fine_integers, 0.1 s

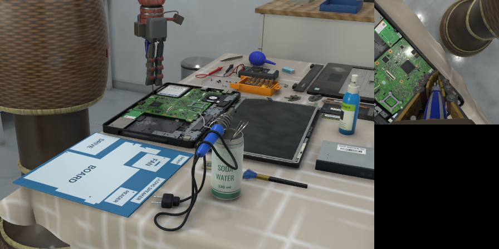R 348 -166 63, -1 0 -100, -46 89 0, 11. Base. Camera 416 -1443 457, 2 92 -39, 100 -2 1
34810,-16623,6292,7454,-30430,-41,1059,0,0,0

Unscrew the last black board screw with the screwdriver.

34715,-16613,6302,3017,-31262,-42,137,4,-11,1
